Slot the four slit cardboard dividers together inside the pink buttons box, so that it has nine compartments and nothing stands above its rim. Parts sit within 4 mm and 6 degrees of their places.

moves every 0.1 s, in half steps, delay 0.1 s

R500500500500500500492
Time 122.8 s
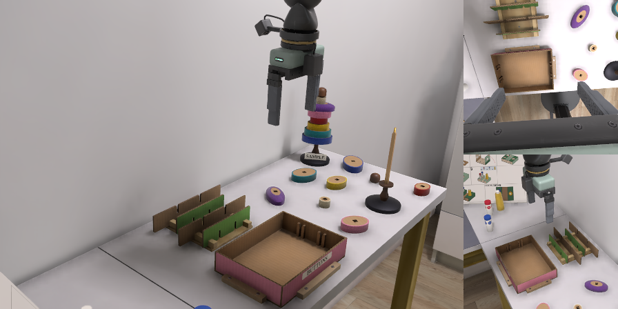C523 R529578486500600500565500576110e612494460

R486506504500490500500
R466516510500474500492
R454526513500466500500
R453530511500464500491
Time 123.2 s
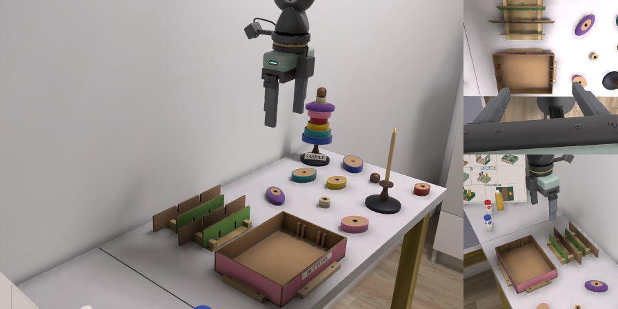C523 R524581488500600500555500584094e609496462

R455534511500462500500
R457536510500462500492
R460538511501464502500
R461538510501464502492
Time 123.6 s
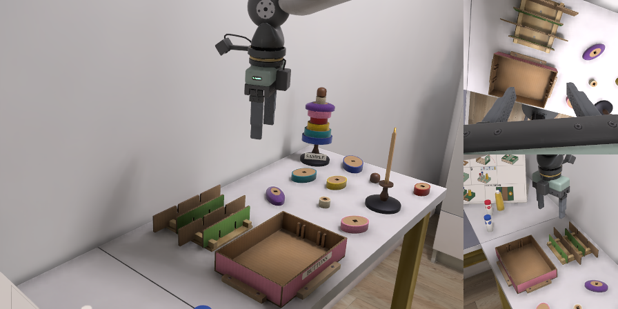C523 R514588490500600500529500596077e599504468

R461542510500464500500
R463544509500464500492
R465544508500462500500
R468544508501462502492
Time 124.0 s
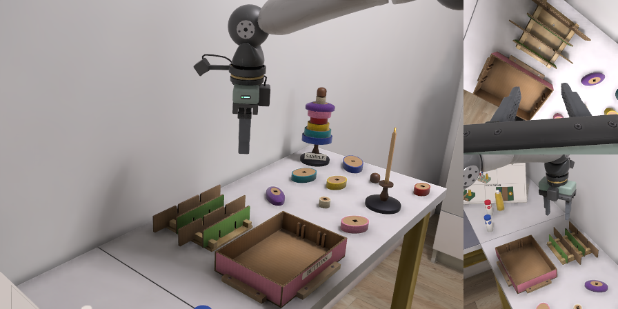C523 R505599492501600500497500600061e590515474

R469548507501464502500
R472548508500464500492
R474548507500464500500
R475550506500464500491
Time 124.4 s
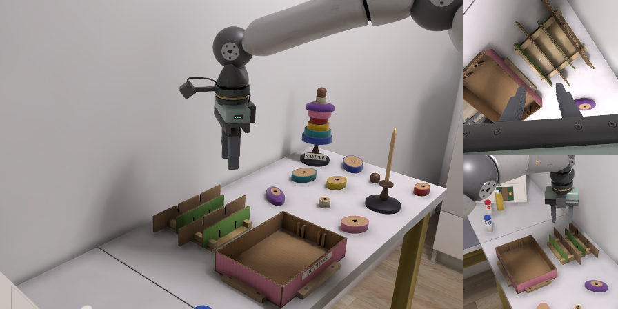C523 R499608494500600500473500596045e585522476

R477552505500464500500
R480554506500464500492
R483552506501462502500
R484552505499462503492
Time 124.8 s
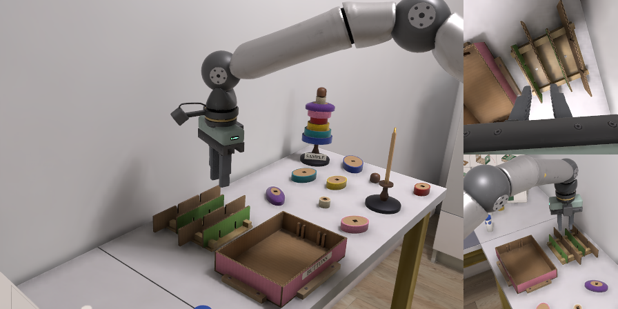C523 R495620495501600500447500585028e579532479

R490548504500464500500
R496540500500464500500
R497524499500474500500
R498510501500488500500
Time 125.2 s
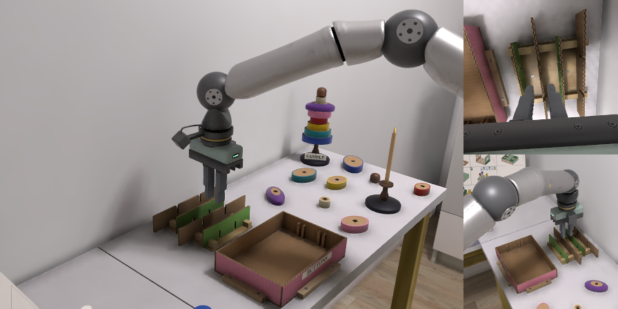C523 R493629495500600500426500567020e576539481

R500502500
hold
hold
hold
R500536500
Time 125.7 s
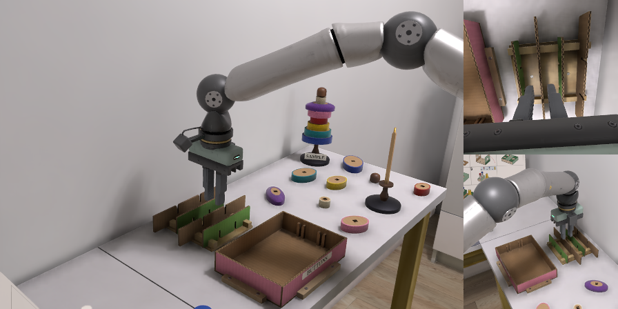C523 R493630496500600500424500565020e576540482

R500568500
R497558499
R500528500
R500510500
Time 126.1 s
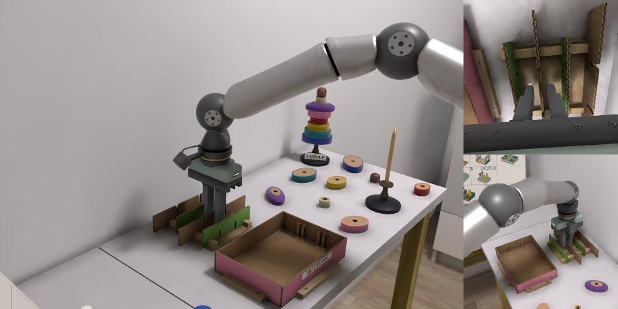C523 R492640496501600500424501565020e574545482

hold
hold
R500500500500500500480
R500500500
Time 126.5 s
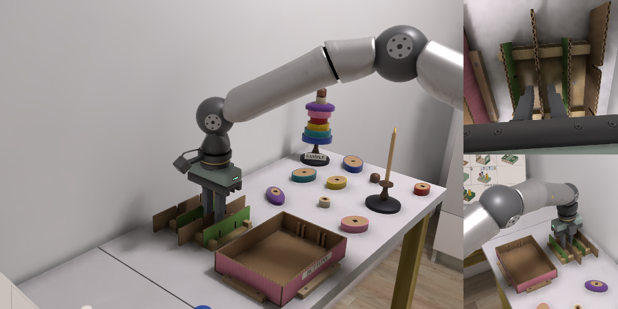C523 R492641496500600500424500565020e574546482

hold
hold
hold
hold
R500474500
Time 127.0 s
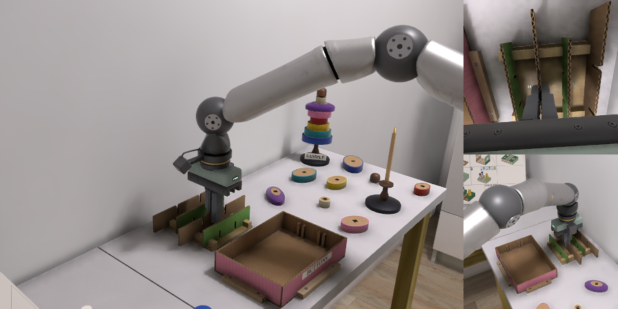C523 R492641496500600500424500565003e574546482

R502448499
R508432495
R516432488e526450500
R535446469e535438499
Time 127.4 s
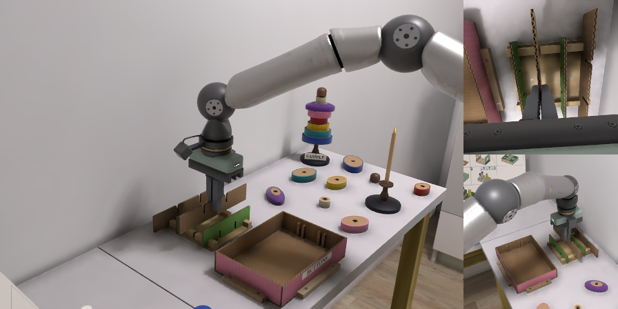C523 R494630495500600500424500565003e578537482

R555468452
R564484444
R567494444
R567500444
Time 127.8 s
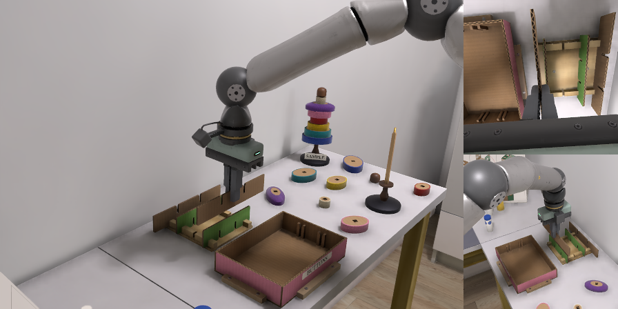C523 R504624486500600500424500565003e585525480

R566504443
R566506443
R565510443
R564516444
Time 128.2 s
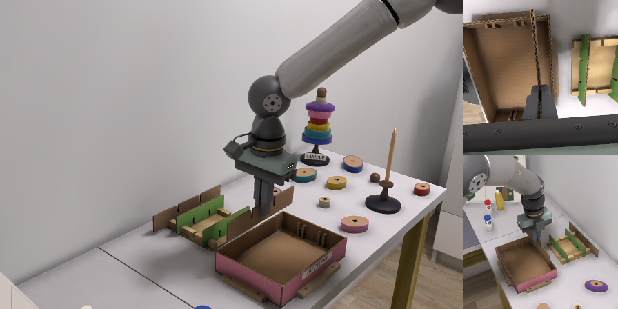C523 R520625472500600500424500565003e594511474

R558522450
R540522466
R520518483
R507512493
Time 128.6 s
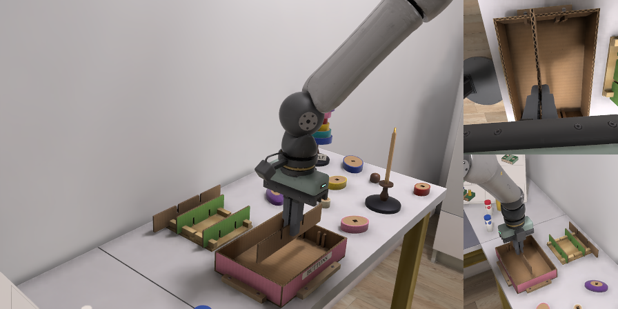C523 R531629462500600500424500565003e596508471

hold
R500500500
hold
R500502500
R500508500
